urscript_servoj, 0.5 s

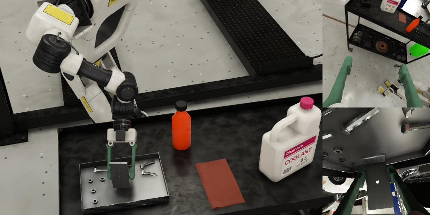R joints 132 58 -137 103 -72 -47 -161, 569 -663 1024, 40 -68 -62, 87 50 1, 59. L joints 77 110 -43 117 -49 42 -91, 431 482 1254, 44 -60 -66, -66 -72 22, 124. Torso joints 505. Camera 1349 -1566 2253, -43 65 -62, 85 53 -3
servoj([2.3041, 1.0068, -2.3941, 1.8047, -1.2560, -0.8233, -2.8152]) # right
rq_move(134) # right
servoj([1.3516, 1.9150, -0.7532, 2.0417, -0.8495, 0.7344, -1.5868]) # left
rq_move(0) # left
set_torso([0.505])

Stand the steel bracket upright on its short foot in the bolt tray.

servoj([2.1998, 1.0046, -2.3499, 1.7632, -1.2083, -0.8671, -2.8492]) # right
rq_move(153) # right
servoj([1.3452, 1.9095, -0.7615, 2.0405, -0.8490, 0.7267, -1.5912]) # left
set_torso([0.506])
